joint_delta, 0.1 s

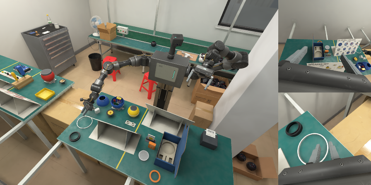R joints 89 49 -117 60 -35 -16 -47, 717 -605 63, 58 -34 -74, -50 -86 0, 28. L joints 158 45 -104 113 -72 15 -30, 504 257 581, 76 -21 -62, -26 -97 0, 110. Torso joints 828. Base. Camera 1300 151 1140, -69 -24 -68, -38 92 5

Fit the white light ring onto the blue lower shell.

R476484500457519518495496 L500500500499500500500500 B500500500
